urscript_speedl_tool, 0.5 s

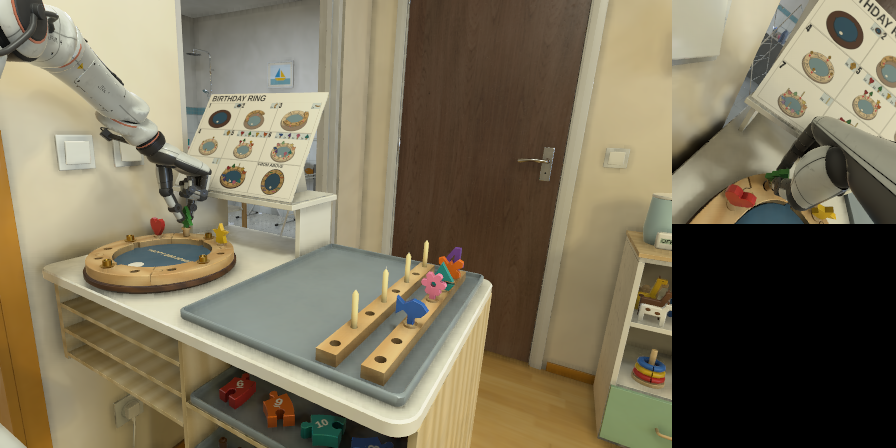R -382 227 981, 3 100 6, 55 -7 83, 0, tips 22 53 176, 23 79 179, 9 64 89, -15 61 80, -31 59 72. Base. Camera 326, 1 24 97, 100 -4 0

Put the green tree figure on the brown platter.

speedl(in_tool([0.000, -0.001, 0.025, 0.00, 0.00, 0.00]), a=5)
rq_move(255)
set_thumb([0.000, 0.000, 0.000])
set_index([0.000, 0.000, 0.000])
set_middle([0.000, 0.000, 0.000])
set_ring([0.000, 0.000, 0.000])
set_little([0.000, 0.000, 0.000])
set_base([0.000, 0.000, 0.000])
